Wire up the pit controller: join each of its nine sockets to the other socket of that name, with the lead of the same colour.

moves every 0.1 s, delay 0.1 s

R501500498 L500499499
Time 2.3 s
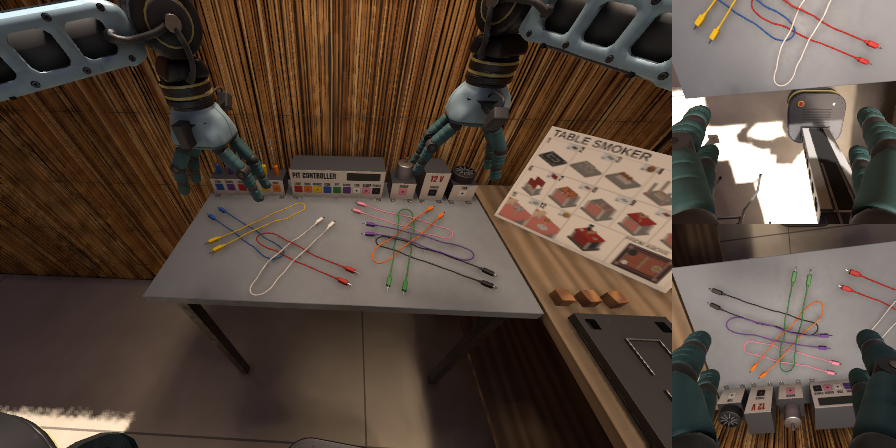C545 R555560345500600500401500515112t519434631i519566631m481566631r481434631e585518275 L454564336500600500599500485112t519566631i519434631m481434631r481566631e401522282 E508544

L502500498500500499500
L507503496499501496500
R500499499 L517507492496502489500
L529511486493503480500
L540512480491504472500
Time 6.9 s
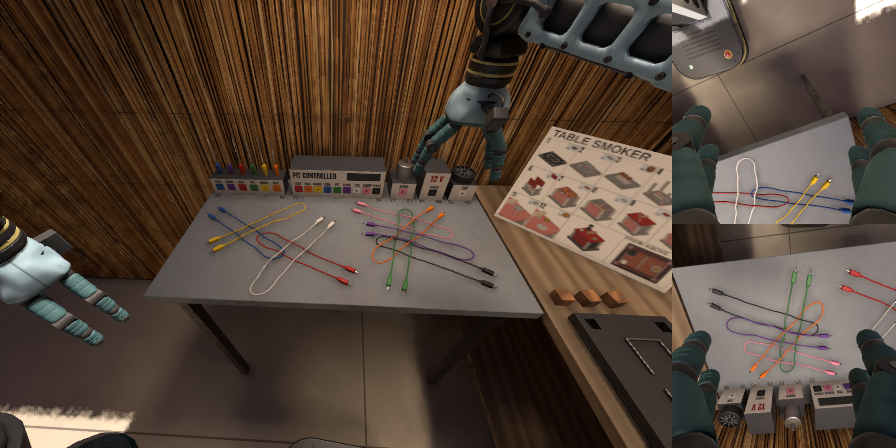C545 R556560345500600500401500515112t519434631i519566631m481566631r481434631e585519276 L405590294500600500410500544112t519566631i519434631m481434631r481566631e382534220 E508544

R482507498501490515500
R471508497502485524500e515510499
R462506495504480532500e520512497
R454499492507478540500e525516496
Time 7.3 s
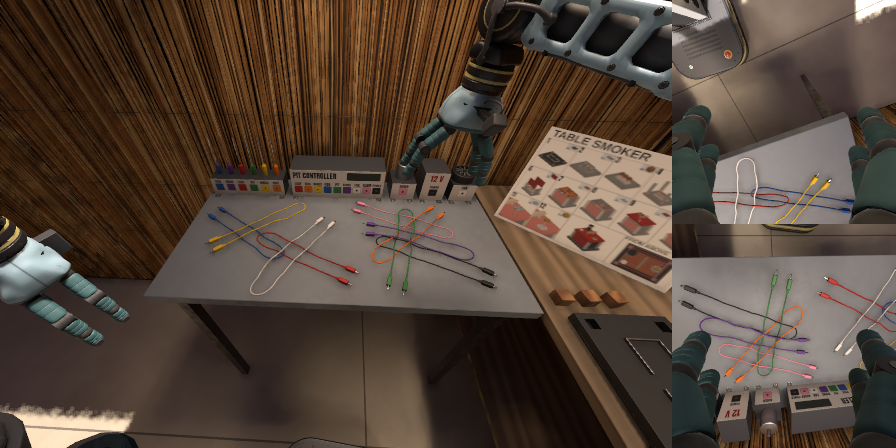C545 R549562345484599500401484504112t519434631i519566631m481566631r481434631e588521276 L405590294500600500410500544112t519566631i519434631m481434631r481566631e382534220 E508544

R449486491512478548500e531522494
R450470491517482555500e535526491
R459451493521488560500e538530486
R476434498525498562500e540533481
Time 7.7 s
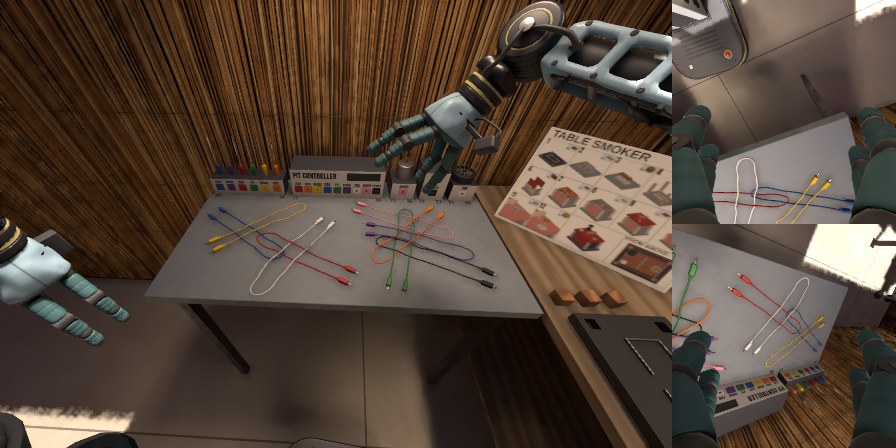C545 R530559343434575501427437474112t519434631i519566631m481566631r481434631e598528273 L405590293500600500410500544112t519566631i519434631m481434631r481566631e382534220 E508544

R500422505527509562500e541535476
R528420512526522558500e541537470
R556428519521534551500e540537462
R579448522513544541500e537537456
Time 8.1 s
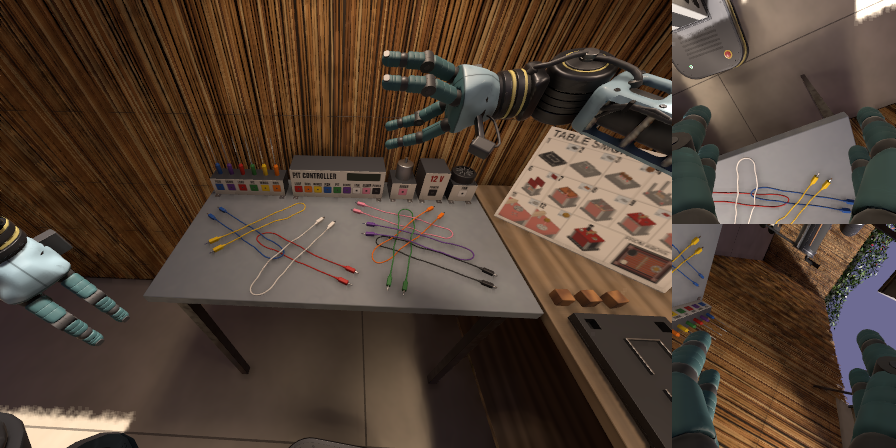C545 R525531345403507521483415449112t519434631i519566631m481566631r481434631e612539265 L405590294500600500410500544112t519566631i519434631m481434631r481566631e382534220 E508544

R592475520502549529500e533531449
R595508512490550516500e529529443
R590541499479546502500e523522439
R582572482470539486500e519516432
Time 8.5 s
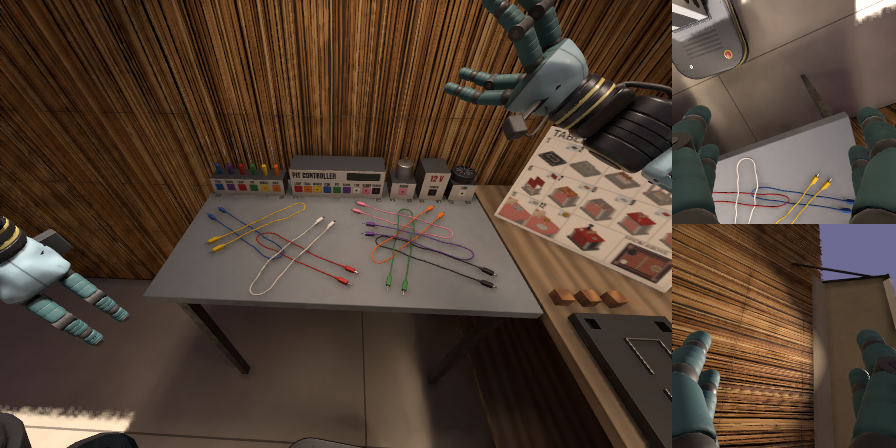C545 R556518353435469569487414450112t519434631i519566631m481566631r481434631e624550247 L405590294500600500410500544112t519566631i519434631m481434631r481566631e381534220 E508544

R579592465465531472500e511508428
R577602449461522460500e504501427
R575600435460512453500e497491431 Le500499500
R568590423459502452500e490481436
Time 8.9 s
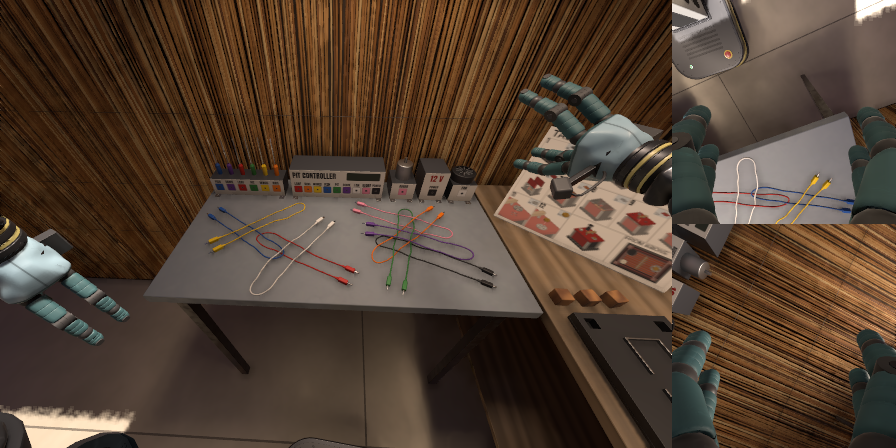C545 R587549344470516594450413499112t519434631i519566631m481566631r481434631e629554222 L405590294500600500410500544112t519566631i519434631m481434631r481566631e381534221 E508544

R556577413458492455500e485473444
R541561407457485461500e481466452
R528547405457479468500e479464461
R517534408459476474500e477462470
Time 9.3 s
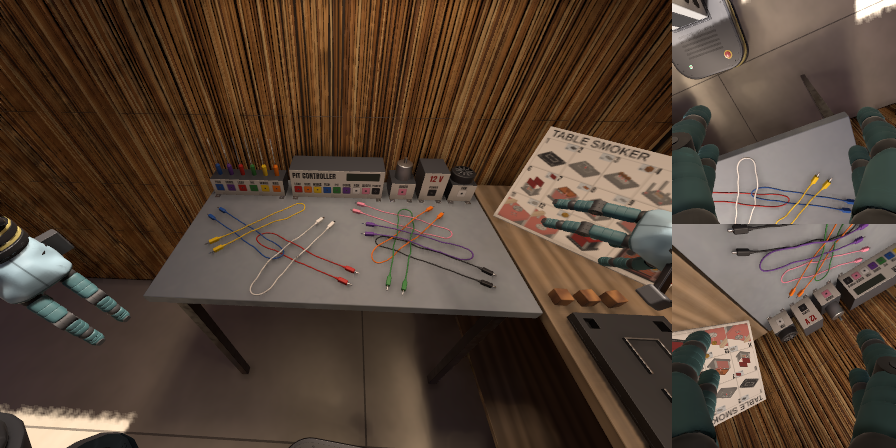C545 R609580314492570571412461528112t519434631i519566631m481566631r481434631e624546199 L405590294500600500410500544112t519566631i519434631m481434631r481566631e381534221 E508544

R509522414462474481500e477464478
R503512423465475487500e479467486
R499505434469477492500e481469491
R497501446474481495500e484474495
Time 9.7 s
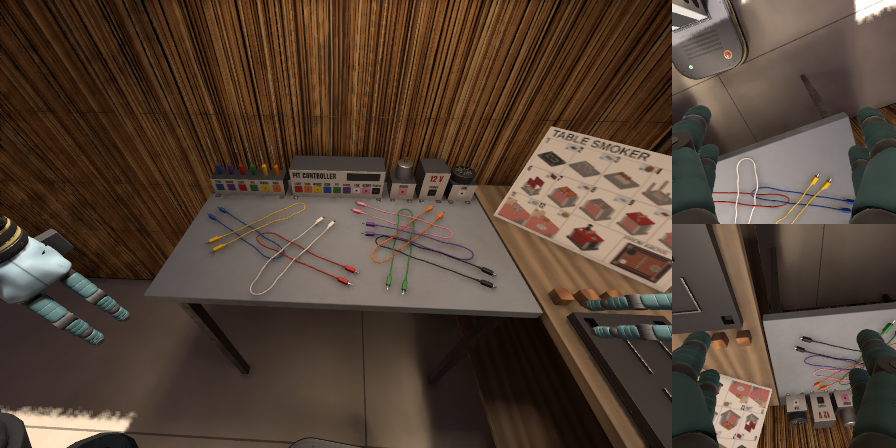C545 R614590282499595530400496508112t519434631i519566631m481566631r481434631e615533189 L405590294500600500410500544112t519566631i519434631m481434631r481566631e382534221 E508544

R496499458479485497500e487479498
R497498471485489499500e491485500
R498498483491493500500e495491501
hold
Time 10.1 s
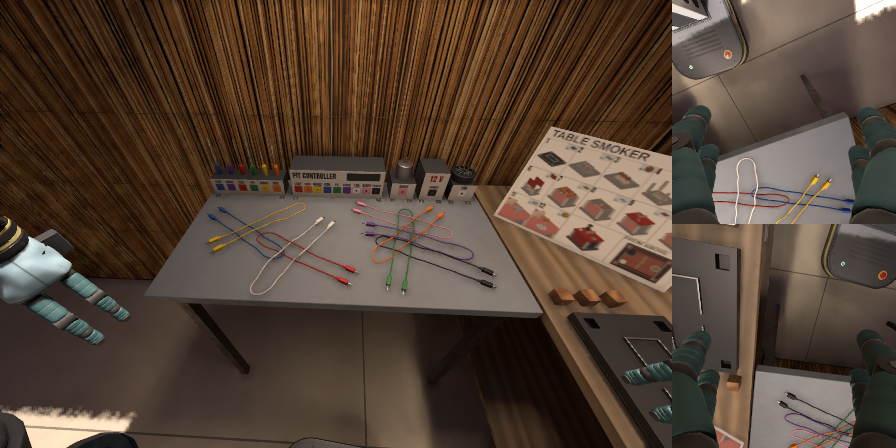C545 R612590265500600504401501488112t519434631i519566631m481566631r481434631e609525187 L405590294500600500410500544112t519566631i519434631m481434631r481566631e382534221 E508544

R500500497498499500500
hold
hold
hold
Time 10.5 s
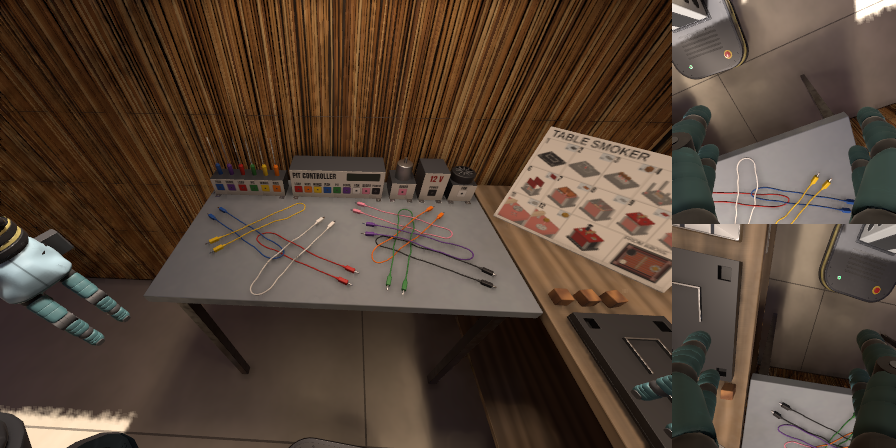C545 R612590263500600500401500485112t519434631i519566631m481566631r481434631e609524187 L405590294500600500410500544112t519566631i519434631m481434631r481566631e381534221 E508544

B504500501
B512500502
B523500504
B534500506
